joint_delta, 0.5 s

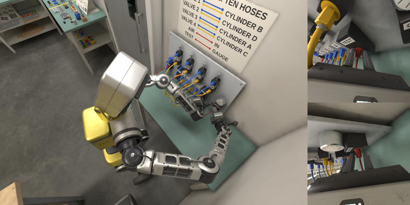R joints 86 33 -115 66 5 28 -29, 622 -74 119, 40 82 -41, 11 -49 -86, 25. L joints 86 -14 -123 54 46 -97 -114, 594 52 119, 64 67 -37, 17 -60 -78, 24. Torso joints 404. Base. Camera 110 -379 986, 16 51 -84, 93 -37 -5

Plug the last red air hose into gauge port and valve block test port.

R517576498608488462490500 L514494517563507444536500 B500500500
